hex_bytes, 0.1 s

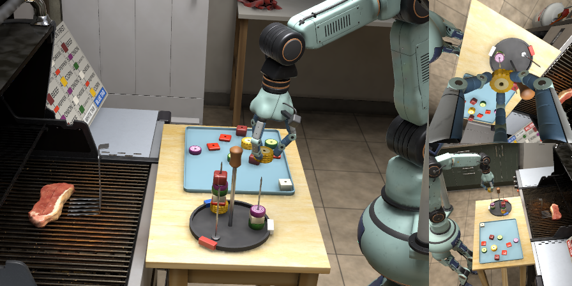R 153 661 1217, -4 100 0, -100 -4 6, 38, tips 0 -26 147, 24 14 147, -24 14 147. Base. Camera 1832, 3 47 88, 100 -6 0

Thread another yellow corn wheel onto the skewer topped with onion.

7FB7F88A9800800800D72800800800800800800800800800800800800
